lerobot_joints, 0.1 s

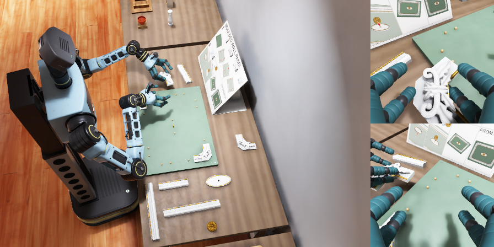R joints 30 24 -62 129 -3 -79 138, 451 30 148, 77 35 -54, 42 -91 1, 73, tips 19 -45 131, 19 45 131, -19 44 131, -19 -44 132. L joints 2 24 1 112 -121 66 -126, 528 189 95, 59 -59 -55, -70 -71 1, 62, tips 19 39 131, 19 -39 131, -19 -30 132, -19 30 132. Torso joints 684. Base. Camera 211 -945 1486, 19 49 -85, 94 -35 1
{"right_j1.pos": 29.7, "right_j2.pos": 24.0, "right_j3.pos": -62.5, "right_j4.pos": 129.4, "right_j5.pos": -2.7, "right_j6.pos": -78.5, "right_j7.pos": 138.4, "right_grip.pos": 65, "right_thumb_x.pos": 18.6, "right_thumb_y.pos": -44.6, "right_thumb_z.pos": 131.2, "right_index_x.pos": 18.6, "right_index_y.pos": 44.7, "right_index_z.pos": 131.1, "right_middle_x.pos": -18.6, "right_middle_y.pos": 44.2, "right_middle_z.pos": 131.4, "right_ring_x.pos": -18.6, "right_ring_y.pos": -44.4, "right_ring_z.pos": 131.6, "left_j1.pos": 2.3, "left_j2.pos": 23.9, "left_j3.pos": 1.2, "left_j4.pos": 112.4, "left_j5.pos": -121.4, "left_j6.pos": 66.5, "left_j7.pos": -126.3, "left_grip.pos": 56, "left_thumb_x.pos": 18.6, "left_thumb_y.pos": 39.3, "left_thumb_z.pos": 130.9, "left_index_x.pos": 18.6, "left_index_y.pos": -39.2, "left_index_z.pos": 131.0, "left_middle_x.pos": -18.6, "left_middle_y.pos": -30.2, "left_middle_z.pos": 131.8, "left_ring_x.pos": -18.6, "left_ring_y.pos": 30.1, "left_ring_z.pos": 131.9, "t1.pos": 684.3, "forward.pos": 0.0, "left.pos": 0.0, "turn_left.pos": 0.0}

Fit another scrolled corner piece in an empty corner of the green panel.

{"right_j1.pos": 29.7, "right_j2.pos": 24.0, "right_j3.pos": -62.6, "right_j4.pos": 129.7, "right_j5.pos": -2.9, "right_j6.pos": -78.7, "right_j7.pos": 138.4, "right_grip.pos": 65, "right_thumb_x.pos": 18.6, "right_thumb_y.pos": -44.1, "right_thumb_z.pos": 131.2, "right_index_x.pos": 18.6, "right_index_y.pos": 44.8, "right_index_z.pos": 131.1, "right_middle_x.pos": -18.6, "right_middle_y.pos": 44.6, "right_middle_z.pos": 131.4, "right_ring_x.pos": -18.6, "right_ring_y.pos": -44.8, "right_ring_z.pos": 131.5, "left_j1.pos": 2.0, "left_j2.pos": 24.0, "left_j3.pos": 1.3, "left_j4.pos": 112.8, "left_j5.pos": -121.4, "left_j6.pos": 66.5, "left_j7.pos": -126.2, "left_grip.pos": 56, "left_thumb_x.pos": 18.6, "left_thumb_y.pos": 39.5, "left_thumb_z.pos": 130.9, "left_index_x.pos": 18.6, "left_index_y.pos": -39.7, "left_index_z.pos": 131.0, "left_middle_x.pos": -18.6, "left_middle_y.pos": -10.4, "left_middle_z.pos": 126.9, "left_ring_x.pos": -18.6, "left_ring_y.pos": 10.4, "left_ring_z.pos": 126.9, "t1.pos": 684.3, "forward.pos": 43.9, "left.pos": -9.8, "turn_left.pos": -5.5}
